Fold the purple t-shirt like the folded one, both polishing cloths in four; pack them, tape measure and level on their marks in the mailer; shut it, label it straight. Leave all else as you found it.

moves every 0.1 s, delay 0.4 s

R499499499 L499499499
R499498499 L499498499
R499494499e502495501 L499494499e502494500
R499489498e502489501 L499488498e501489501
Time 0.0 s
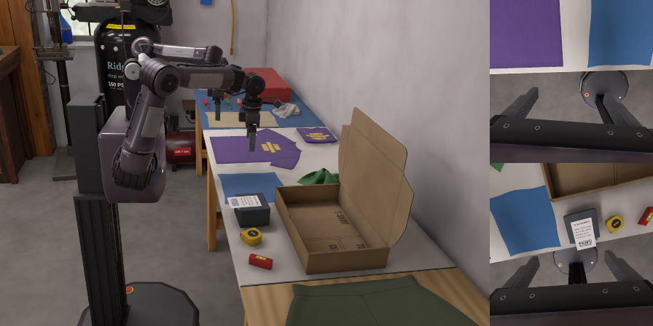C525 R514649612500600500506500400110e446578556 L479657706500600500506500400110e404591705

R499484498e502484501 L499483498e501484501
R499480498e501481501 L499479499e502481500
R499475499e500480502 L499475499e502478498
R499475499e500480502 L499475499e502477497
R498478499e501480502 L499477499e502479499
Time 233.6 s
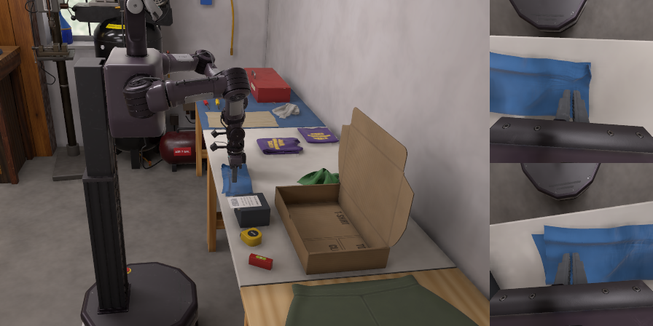C525 R500713659500600500488500599004e497593603 L498713698500600500488500599004e458610751

R500509498e501513499 L500508499
R500504497e501507498 L499504499
R500500496e501503497
R502501494
R504501492
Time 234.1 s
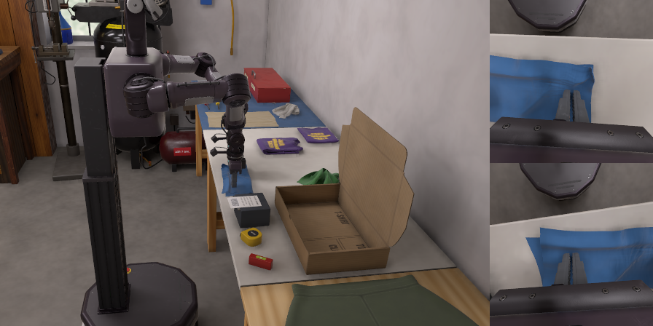C525 R500720659500600500488500599004e498600603 L498720698500600500488500599004e459614749

R505500490
R505500490e502505491
R504501492e502508491
R502501493e503507493 Le503497498
Re501505496
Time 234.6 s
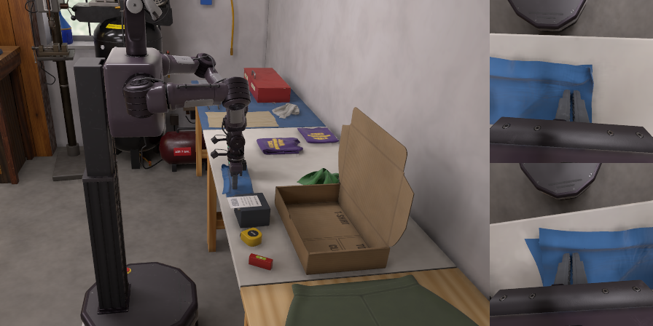C525 R501720657500600501488499599004e498600600 L498720698501600500488500599004e459614749

hold
hold
R500501497
R500501497499501500500 L499501500
R499501496499504500500 L504501500501503500500
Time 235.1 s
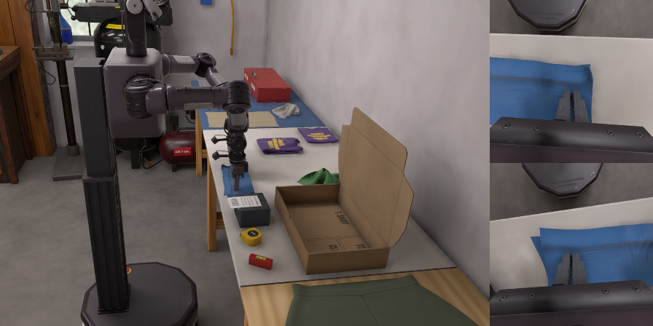C525 R503720654500600501488499599004e499602597 L498720698501600500488500599004e460613749

R499501496499507500500 L509501500501507500500
R498501496500509500500 L512501500500510500500
R497501497500511500500 L514501500500511500500
R496501497499512500500 L516501500501512500500
R495501497499513500500 L516501499501513500500
R495501497500515500500 L517501498500514500500
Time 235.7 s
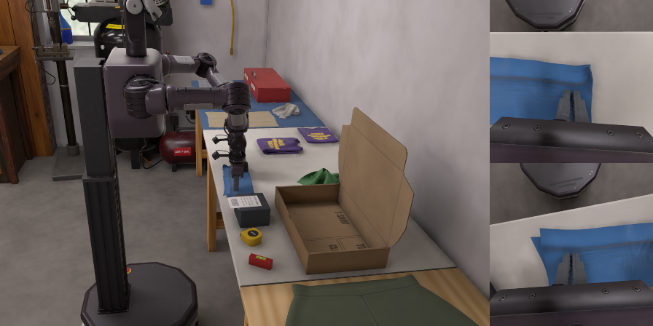C525 R502720654500600500495500600004e499603596 L501720698500600500495500600004e462612747

R494501498500516500500 L518500497500515500500
R493501498500516500500 L518500496500516500500
R492501499500516501500 L518501495501517500500
R491501500499517501500 L518501493501517499500
R492501500499517500500 L518500492500517499500
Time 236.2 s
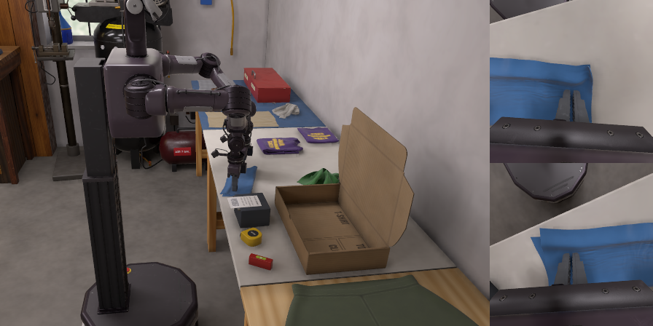C525 R501720654501600501520499598004e499606594 L510720697500600500519500598004e467611741

R492501501500517500500e499506503 L517500491500517500500
R491501501500518500500e499506503 L516501489500518500500
R490501502500518500500e499508503 L514501488500518500500
R489500503500518501500e499509502 L513500487500518499500
R490501504500518501500e499508502 L512501486500518499500
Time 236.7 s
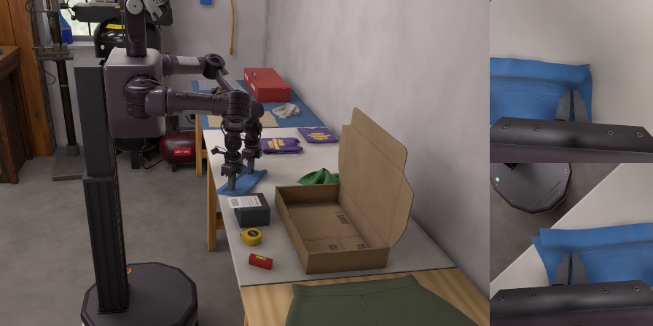C525 R497720654501600500549499587004e499609593 L520720692500600500549500587004e472610731

R491501504500517500500 L511501485500517500500
R491500504500517500500 L509500484500517500500
R491501504500517501500 L507500484500517500500
R491501505500516501500 L506501484500516499500
R491500504500515500500 L505501484500515499500
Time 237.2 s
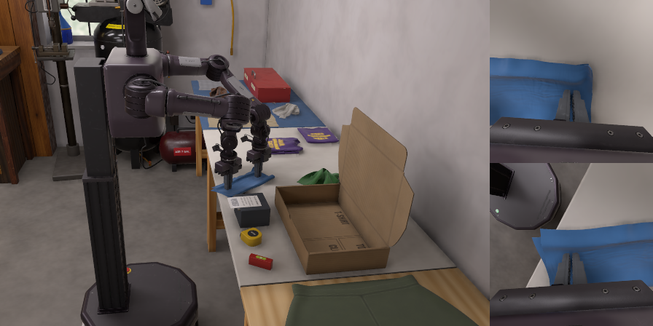C525 R493720657501600500575499566004e499613594 L527720685500600500575500566004e477610721

R491500504500514500500 L503500484500514500500
R492501504500513500500 L502501484500513500500
R493501504500512500500 L501501485500513500500
R493500504500511501500 L499501486500512500500
R494500503500510501500 L499501487500510500500e501506489
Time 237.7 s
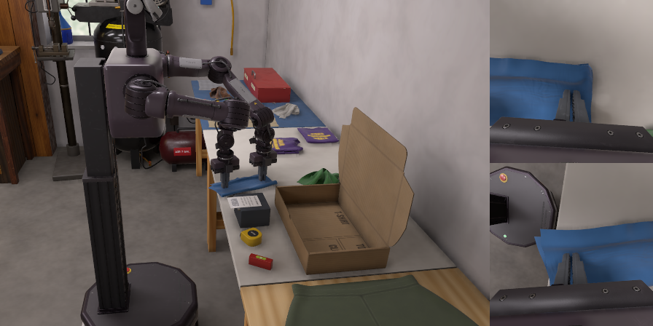C525 R489720659501600500592499540004e498617595 L530720677500600500592500540004e479609712

R496500502500509500500 L498500490500508500500e500506493
R497494500 L498494495500505500500e500501498
R499487498 L497487501e500495504
R500479496 L497479506e499487509
R500475495 L497475507
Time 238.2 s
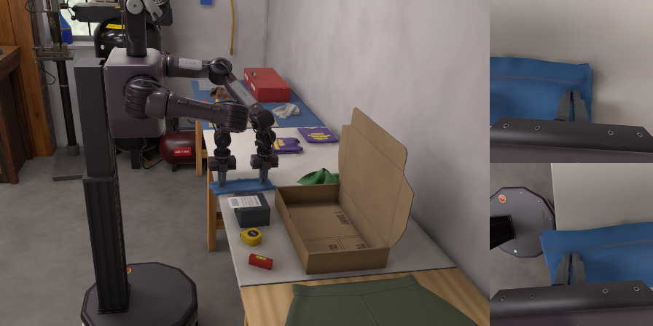C525 R487720661500600500598500519004e497619596 L531720669500600500598500520004e480610706

R499478496 L497478506
R500484496 L497484505
R500492498 L498491502
R500497499
hold
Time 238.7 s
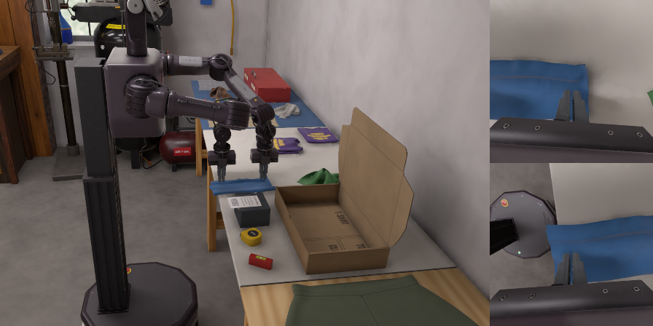C525 R487711660500600500599500517004e499614593 L530711671500600500599500517004e479603712

hold
hold
hold
hold
L498500500
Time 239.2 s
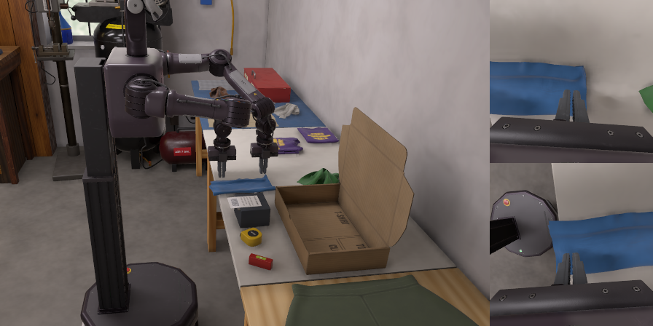C525 R487708659500600500599500517004e499613592 L530708672500600500599500517004e479601713

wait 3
B496501500
B484504501
L497498500 B468506502
B459508502
B460508502
B469506502
B485503501
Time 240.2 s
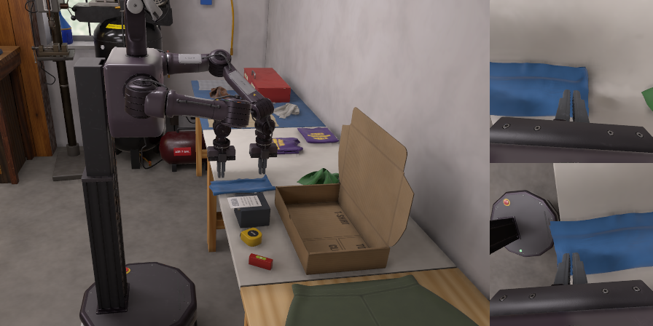C525 R484708659500600500599500517004e492613592 L526709672499600501599501517004e472601714

hold
hold
hold
hold
hold
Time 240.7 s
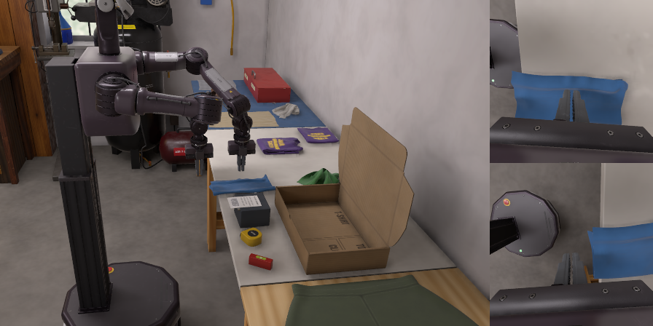C525 R464707661501600500598499518004e478613593 L507707674501600500598499517004e458602713

hold
hold
hold
hold
R500499498501500499504 L498498500499488498504
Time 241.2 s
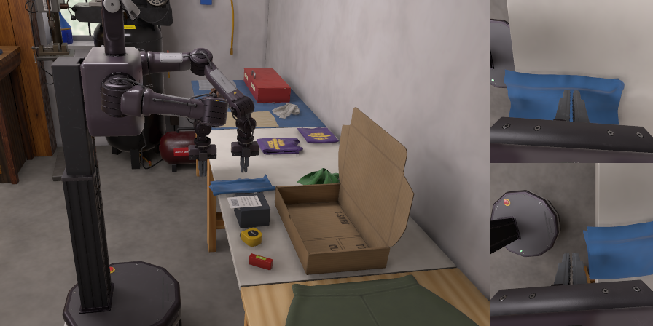C525 R466707660500600500598500518004e479613593 L509708674500600500598500517004e458601714

R500498496503500498505 L496497501498475496505
R502497494504500497500 L494496504498471496500
R503497492503500497507 L493495504497471496507
R505497489503500497500 L492495505497471496500
R505497487503499497500 L490495507498471497500
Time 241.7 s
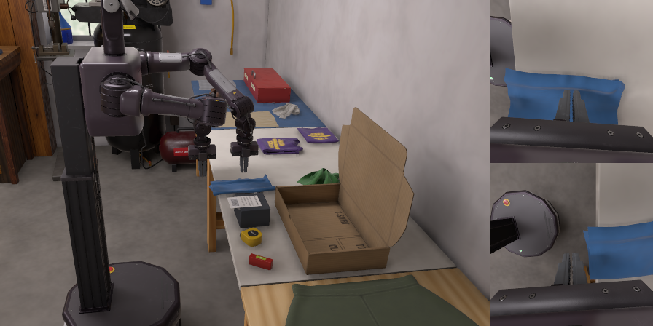C525 R467708660501600501598499518004e479613591 L509708674502600499595498530004e458602718

R506496486503499498500 L489494507498471497500
R506496485504500498505 L488493506497471496504
R506497485504500497500 L486494506498471496500
R505497486503500497500 L486495506498471497500
R505497487503500498500 L487495505497471496500
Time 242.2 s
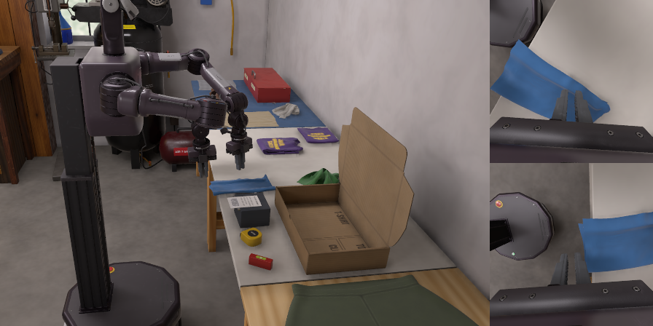C525 R469706654507599507598492518011e479611581 L505705677509600498565496576011e453604729

R505497489503500498504 L487495505498471496505
R504497491503500497500 L487496503498471497500e496504506
R502498493503500497500 L488497501497471496500e497503504
R501499495503500494500 L489499498493472495500
R502499498503500491505 L490499496489474493504
